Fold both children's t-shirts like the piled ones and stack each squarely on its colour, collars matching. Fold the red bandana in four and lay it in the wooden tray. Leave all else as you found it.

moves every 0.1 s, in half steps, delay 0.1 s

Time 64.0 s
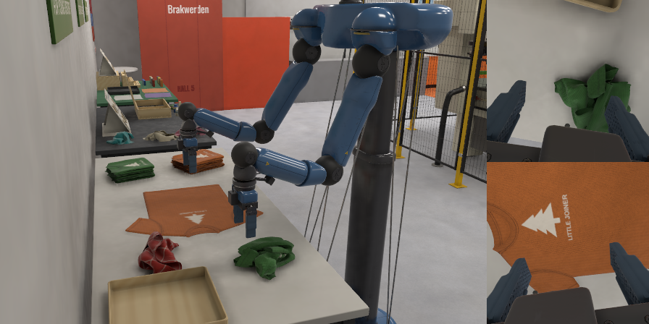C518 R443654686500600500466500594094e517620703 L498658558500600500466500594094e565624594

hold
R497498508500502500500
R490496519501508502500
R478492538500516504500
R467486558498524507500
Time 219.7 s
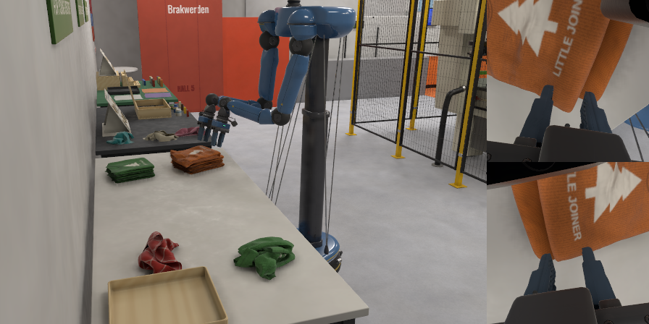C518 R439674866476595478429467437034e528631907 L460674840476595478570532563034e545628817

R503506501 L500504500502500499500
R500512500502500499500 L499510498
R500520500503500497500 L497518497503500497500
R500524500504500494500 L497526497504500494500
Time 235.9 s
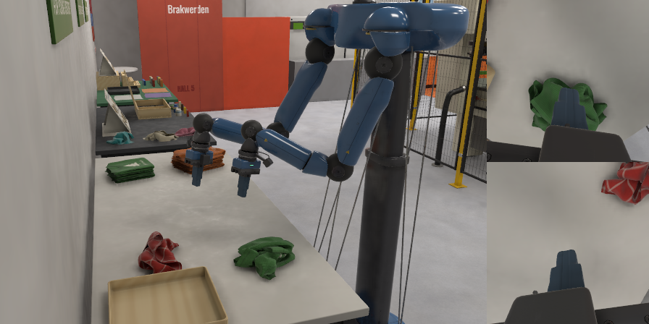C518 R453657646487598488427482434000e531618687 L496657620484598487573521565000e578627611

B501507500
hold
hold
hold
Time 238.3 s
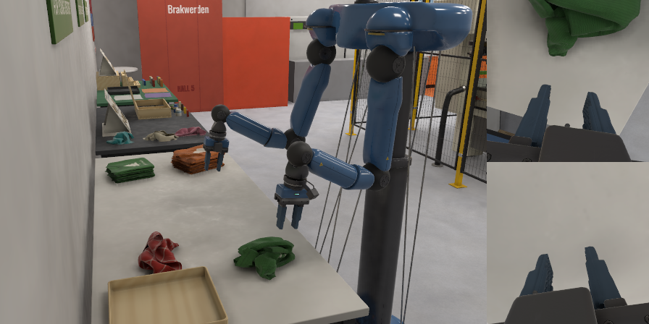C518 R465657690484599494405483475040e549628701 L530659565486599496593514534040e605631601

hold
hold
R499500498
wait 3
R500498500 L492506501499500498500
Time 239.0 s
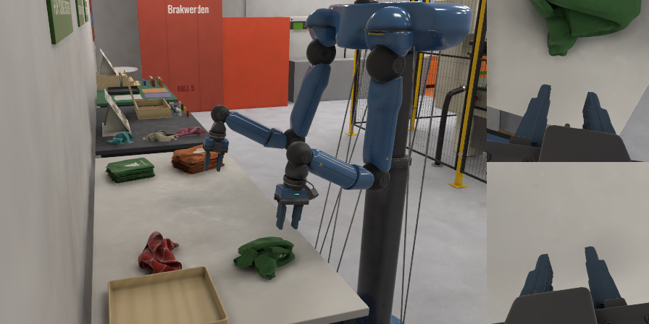C518 R465657690484599494405483475040e549628701 L530660565487599496593514534040e605631601

L482514503
L469530503500500496500
L456544504502500493500
L453552507503500492500
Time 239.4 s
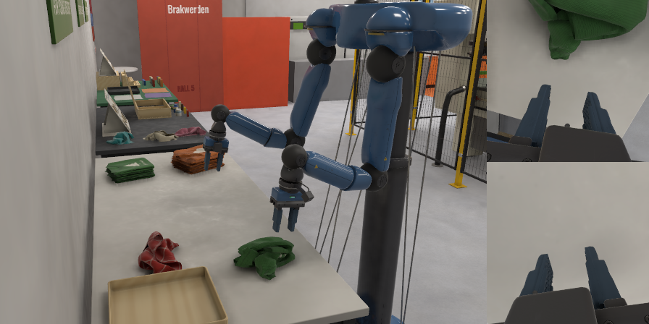C518 R465656690484599494405483475040e548628701 L527663565489599496593512534040e602631599

L455554507504500494500
R500500500 L462556506502502495500
L466560507502500493500
L472560506502500493500
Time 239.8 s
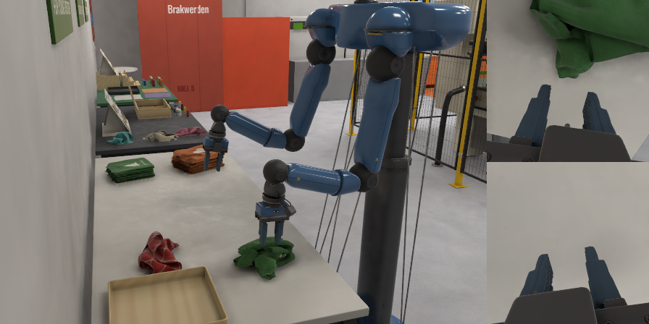C518 R465657690484599494405483475040e548628701 L517675566494600498594506534040e594630596

L477556507502500495500
L485544506502500495500
L491528504
L496512501
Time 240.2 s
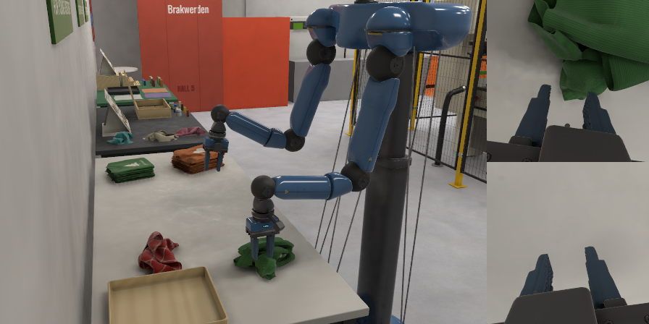C518 R465657690484599494405483475040e548628701 L512688568500600500594500534040e587629595

hold
hold
hold
hold
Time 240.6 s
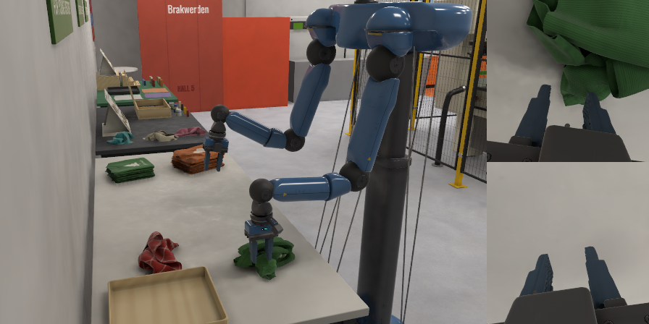C518 R465657690484599494405483475040e548628701 L511689568500600500594500534040e587629594

hold
L499500498
hold
L497498499
hold
L500500500
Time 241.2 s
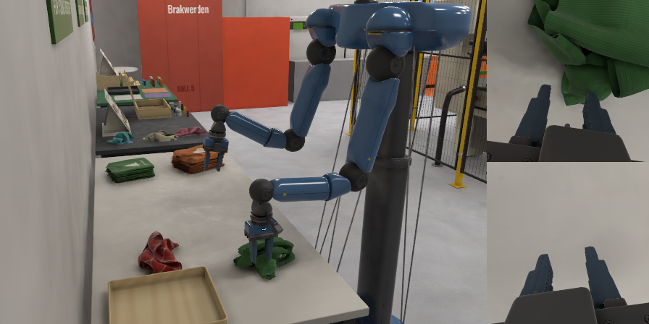C518 R465657690484599494405483475040e548628701 L511689568500600500594500534040e586629594

hold
L501508502
L501520504
L502530506
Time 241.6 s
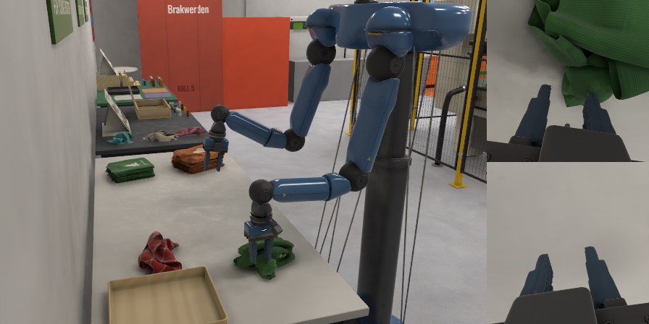C518 R465657690484599494405483475040e548628701 L511691568500600500594500534040e586629594

L502532506
L502532506
L501532504
L501524504
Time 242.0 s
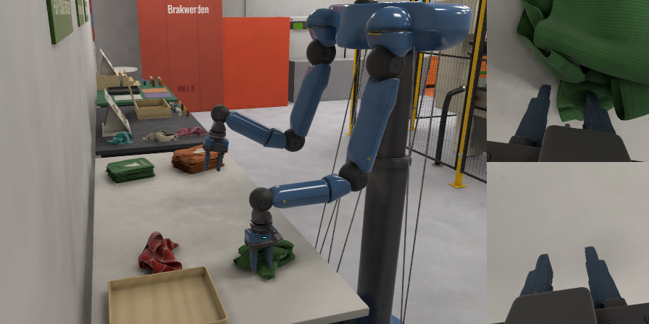C518 R465657690484599494405483475040e548628701 L511698569500600500594500534040e586629595

L501512502
hold
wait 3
L500502500
L500504500
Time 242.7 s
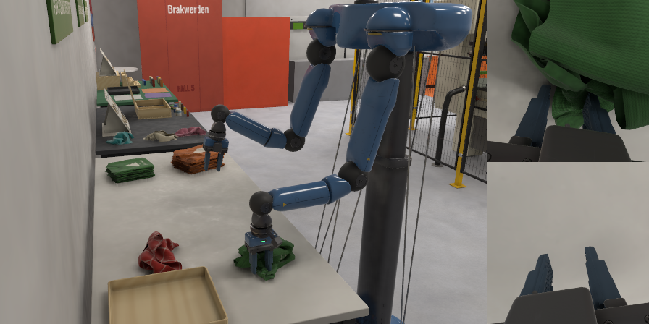C518 R465657690484599494405483475040e548628701 L511700569500600500594500534040e586629595

hold
hold
L500502500
L500504500500500500494
hold
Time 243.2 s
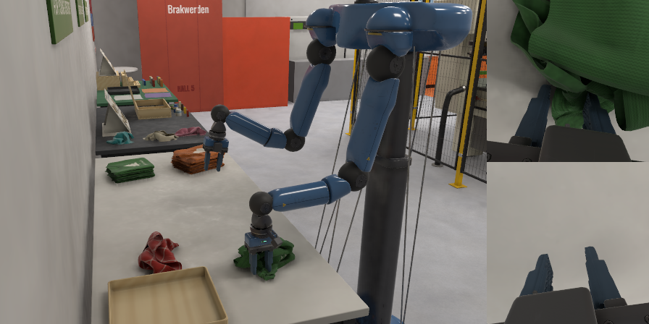C518 R465657690484599494405483475040e548628701 L511701569500600500594500534040e586629594

hold
hold
hold
hold
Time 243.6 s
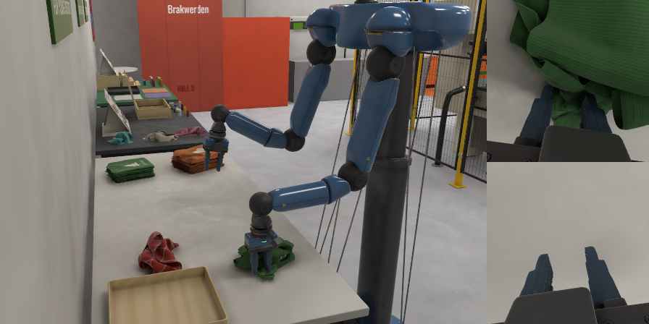C518 R465657690484599494405483475040e548628701 L511701569500600500594500534034e586629594

hold
L500504500
hold
hold
hold
hold
hold
L500504500
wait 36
L499504498500500500492
hold
L500504500
hold
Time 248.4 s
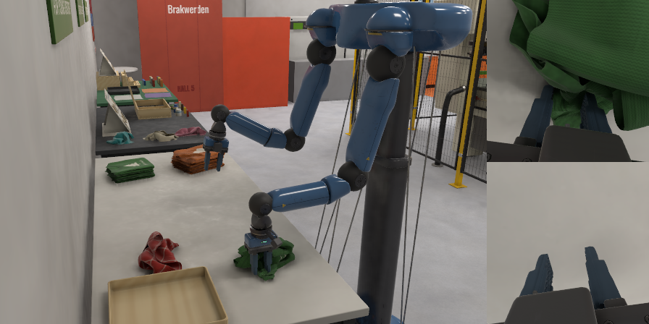C518 R465657690484599494405483475040e548628701 L511701569501600500594499534034e585629594

hold
hold
L499504498500500500494
hold
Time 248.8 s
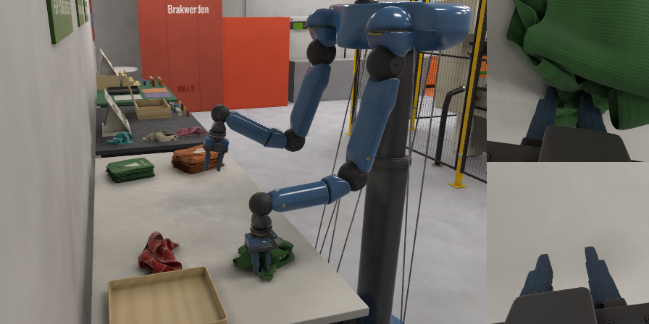C518 R465656690484599494405483475040e548628701 L511701569501600500594499534027e585629594

hold
hold
L500504500499498503494
hold
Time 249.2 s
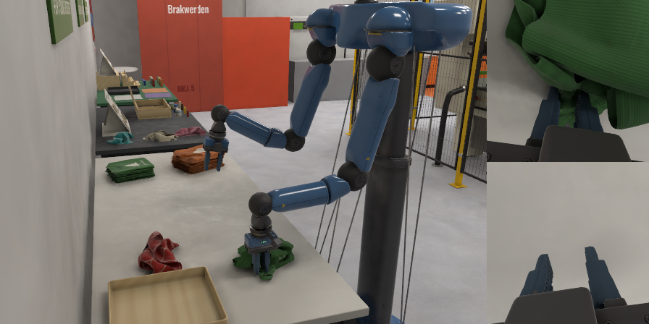C518 R465657690484599494405483475040e548628701 L511701569501600500594499534016e585629594

L500504500500500500500
hold
L499504498500500500492
L499504498498500501492
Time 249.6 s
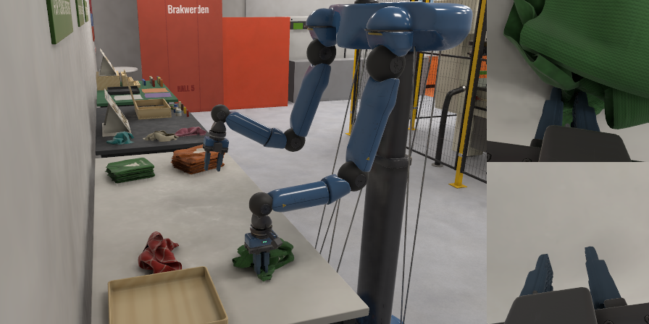C518 R465656690484599494405483475040e548628701 L511701569501600501594499534010e585629594

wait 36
L500504500
hold
hold
hold
hold
hold
hold
hold
hold
hold
hold
hold
hold
hold
hold
hold
hold
hold
R502500499497502499500 L501494502
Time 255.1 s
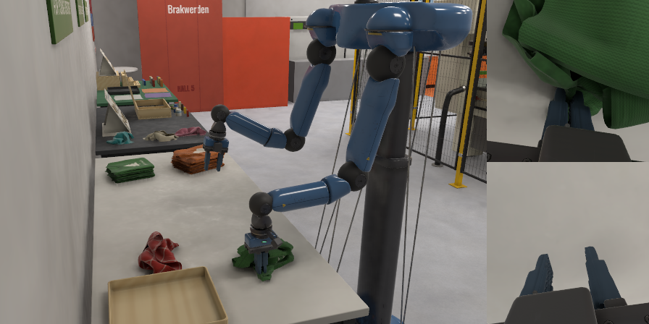C518 R465656690484599494405483475040e548628701 L511701569500600500594500534007e586629594

R504500499495506498497 L501480504501500502500
R507500497492510497500 L501456508500500504500
R509498496487514494500 L501436513498500505495
R512496498484516493500 L501424515498500505500
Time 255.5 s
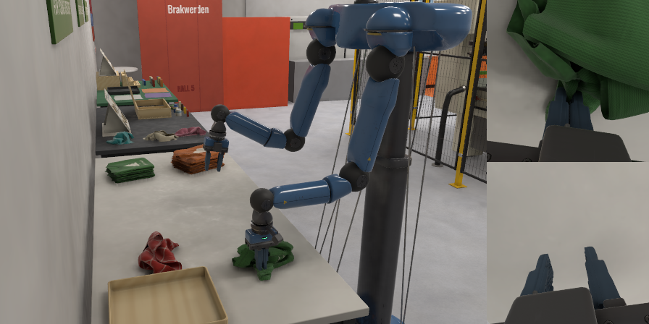C518 R466657689485599491404484479037e549628702 L511696570499600500594501534006e588629595

R514496497484516493500 L499422515498500505500
R515496494484516493500 L495420515498500507500
R513496495483516494496 L493422516498500511500
R513496495483516494500 L489422517497500514500
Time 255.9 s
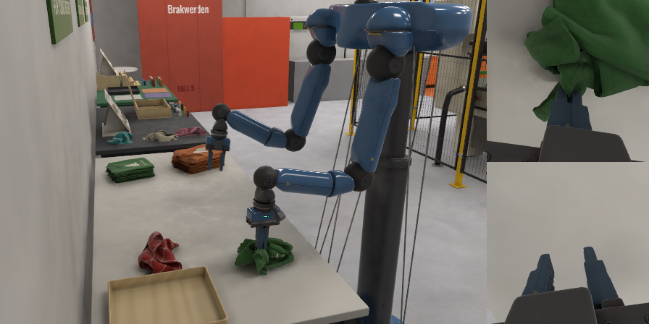C518 R469656688488598482401487493037e549628703 L511679573494600498594506534004e591630597

R515494494484516491500 L488422518496500517500
R515494494484518491500 L487420516495500519500
R512494493484518493500 L488420518495500521500
R512492493484516493500 L486422518497500520500
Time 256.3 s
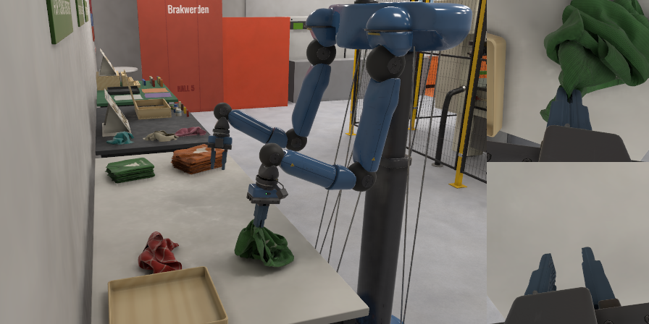C518 R472655687491595471401493508033e551628704 L509662577481598495592519534004e593630598

R512492493484516493495 L486422518496500519500
R512492493484516498500 L484422519495500519500
R512490493483514500491 L484422519495500519500
R512488491482514505500 L486422520495500519500
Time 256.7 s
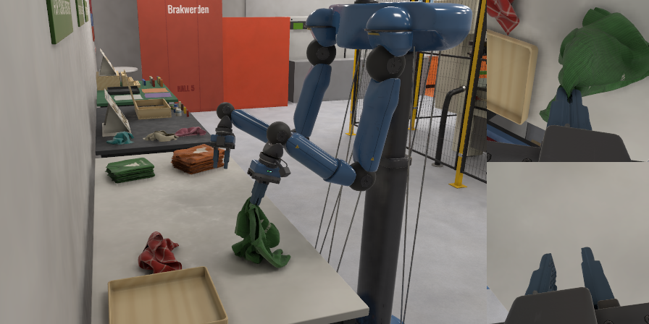C518 R474653686490591461402498521028e554629705 L505644581467594491588534533004e592630599

R512488491481514507496 L484422519497500520500
R512484491479514508500 L480422521499502520500
R512482491481512507496 L476424520499502520500
R509482490482512509500 L469424519499500520500
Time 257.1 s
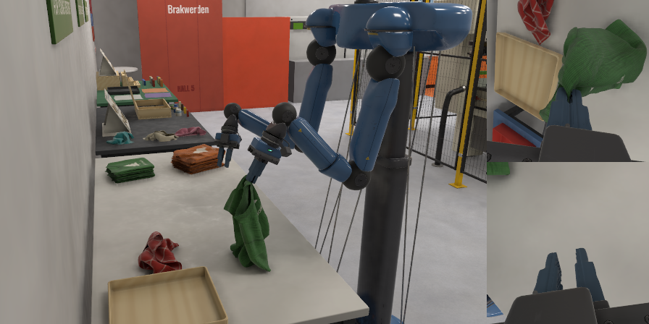C518 R477650684481584450405498531020e561630705 L502627586453588489582548532004e588629599

R509480490482514509484 L466424517499500520500
R512480491481514507500 L464424518500502522500
R513478491482514509500 L463424516498502522500
R511474489482514509500 L465424514497502520500
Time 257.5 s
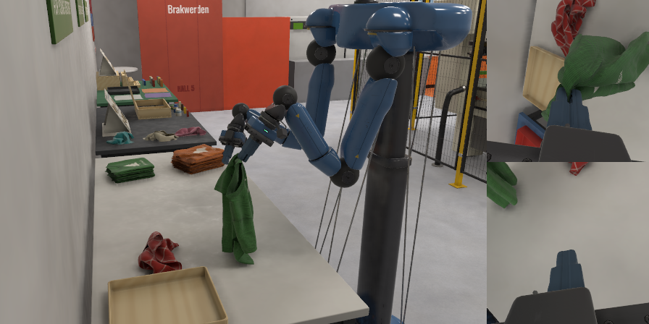C518 R479646682471576441409497541000e569631705 L495610590441580489574560531004e578627599

R511474489482512509500 L464424512499500520500
R513474489481512507500 L463424510501500519500
R513472489481514507500 L463424510501502519500
R511472489482514509500 L464426507500502517500
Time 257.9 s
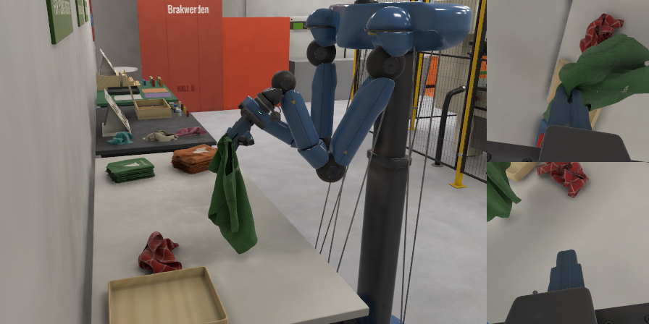C518 R482640679461565435414498550000e578631703 L487594592429570488565570530004e567623600

R512474491482512509500 L467432504499500515500
R510480494487508505500 L475450503501500513500
R507486495493506503500 L484468502499502509500
L494484500
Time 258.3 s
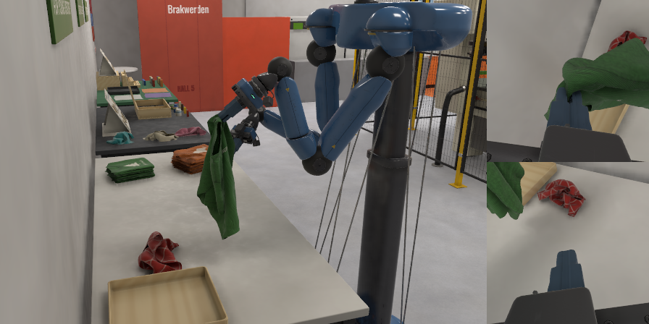C518 R484635678451555432419500558000e586630701 L480580594422562489557577529004e557617600

L497494499501500502500
hold
hold
hold
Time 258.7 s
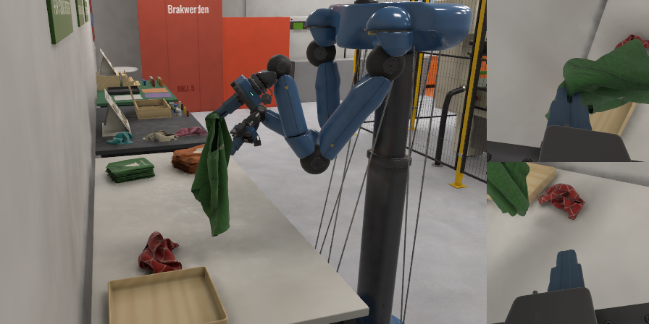C518 R484634677450553432419500559000e587630701 L478578594421560489555578529004e555616600

hold
hold
hold
hold
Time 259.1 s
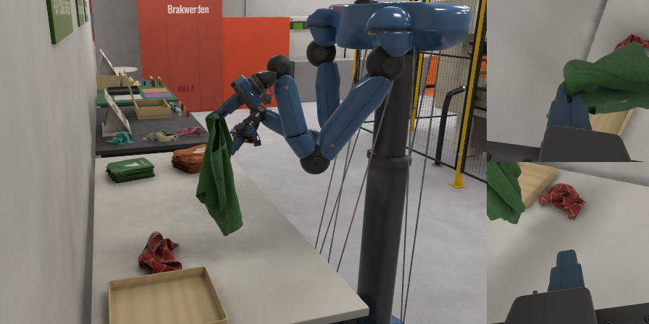C518 R484634677450553432419500559000e587630701 L478578594421560489555578529004e555616600

hold
hold
hold
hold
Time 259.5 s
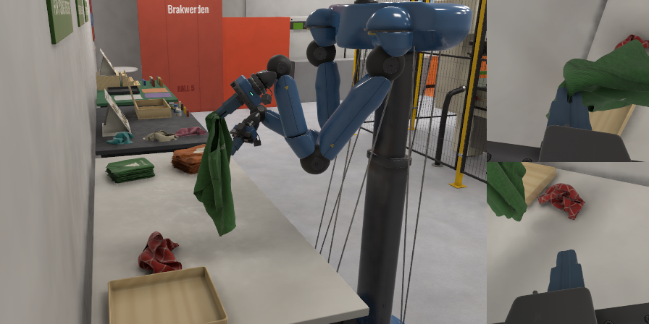C518 R484634677450553432419500559000e587630701 L478578594421560489555578529004e555616600

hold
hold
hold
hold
